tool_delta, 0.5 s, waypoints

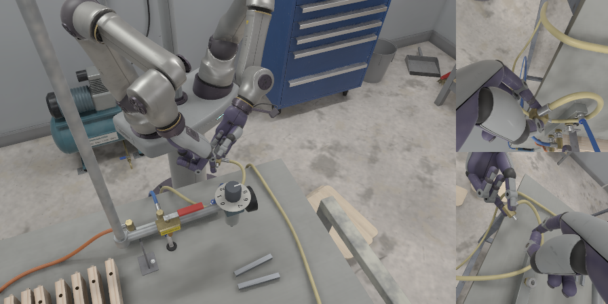R -93 712 577, -25 96 -15, 95 27 14, 0, tips 36 86 104, 29 124 132, 6 28 83, -11 24 77. L -16 769 676, -40 5 -91, 32 -93 -19, 0, tips 16 -39 137, 24 -65 138, 6 -32 80, -11 -27 70. Camera 1754, 1 74 67, 100 -2 0

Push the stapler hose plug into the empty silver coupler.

R461425518493482523500t500500501i500500500m500500500r500500500 L481511523496536480500t505484495i499516494m500501499r500500500
